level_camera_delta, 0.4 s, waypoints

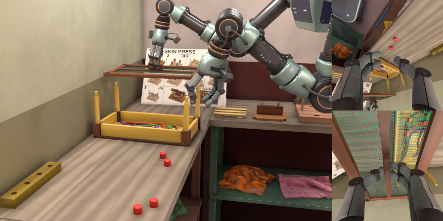R -43 231 1595, -17 98 5, -26 0 -97, 8, tips 0 -14 145, 12 11 146, -12 11 146. L 98 261 1105, -27 92 28, -88 -12 -45, 28, tips 0 23 145, 12 -22 147, -12 -22 146. Base. Camera 1278, 0 26 97, 100 0 0

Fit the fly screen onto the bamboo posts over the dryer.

R479508375500503500492t500524487i500481491m500480490 L500500499500500500501t500500500i500500500m500500500 B500500500
